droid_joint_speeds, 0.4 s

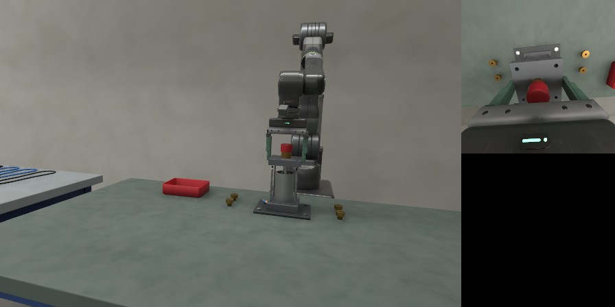R joints -3 14 103 0 63 3, 419 -45 171, 0 0 -100, 1 -100 0, 96. Torso joints 446. Base. Camera 1301 32 300, -95 -28 -14, -28 96 3

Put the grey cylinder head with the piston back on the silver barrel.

[0.00, 0.04, 0.04, 0.00, -0.08, 0.00, 0.22, 0.000, 0.000, 0.000, 0.000]
